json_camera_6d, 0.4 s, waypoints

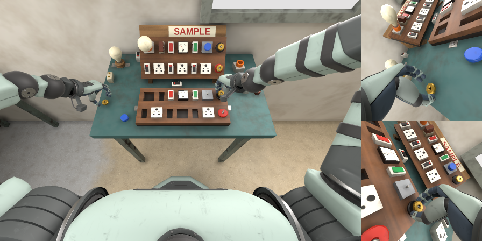R 166 -113 638, 0 45 89, -33 -84 43, 22, tips 12 21 105, 20 55 105, 5 56 105, -8 34 55. L -323 -89 646, 0 45 90, -50 77 -39, 42, tips 12 -12 104, 20 -67 105, 5 -67 105, -8 -34 55. Base. Head 0 63. Camera 571, 0 -45 -89
{"right": {"position": [0.166, -0.113, 0.638], "rotation": [-0.943, 0.296, -0.150, -0.332, -0.840, 0.428], "gripper": 0.022, "thumb": [0.012, 0.021, 0.105], "index": [0.020, 0.055, 0.105], "middle": [0.005, 0.056, 0.105], "ring": [-0.008, 0.034, 0.055]}, "left": {"position": [-0.323, -0.089, 0.646], "rotation": [0.864, 0.451, -0.223, -0.503, 0.773, -0.386], "gripper": 0.042, "thumb": [0.012, -0.012, 0.104], "index": [0.020, -0.067, 0.105], "middle": [0.005, -0.067, 0.105], "ring": [-0.008, -0.034, 0.055]}, "base": [0.000, 0.000, 0.000], "head": [-0.001, 1.100]}

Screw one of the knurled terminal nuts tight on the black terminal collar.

{"right": {"position": [0.164, -0.114, 0.638], "rotation": [-0.914, -0.360, 0.185, 0.405, -0.815, 0.414], "gripper": 0.002, "thumb": [0.015, 0.042, 0.098], "index": [0.019, 0.047, 0.102], "middle": [0.005, 0.044, 0.101], "ring": [-0.008, 0.034, 0.053]}, "left": {"position": [-0.325, -0.089, 0.647], "rotation": [0.864, 0.450, -0.224, -0.503, 0.774, -0.385], "gripper": 0.042, "thumb": [0.012, -0.012, 0.104], "index": [0.020, -0.067, 0.105], "middle": [0.005, -0.067, 0.105], "ring": [-0.008, -0.034, 0.055]}, "base": [0.000, 0.000, 0.000], "head": [-0.001, 1.100]}
